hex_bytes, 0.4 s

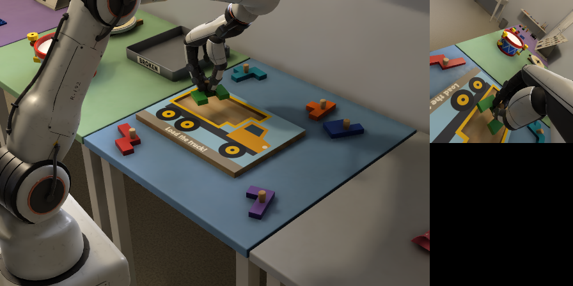R -36 782 1412, 0 100 -1, -79 1 61, 4, tips 22 52 175, 34 75 178, 8 80 177, -14 61 79, -31 60 72. Base. Camera 870, -1 56 83, 100 2 0

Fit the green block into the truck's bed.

75AAD288580C8134EEFFF7F07F3803800800800800800800800800800800800800800800800
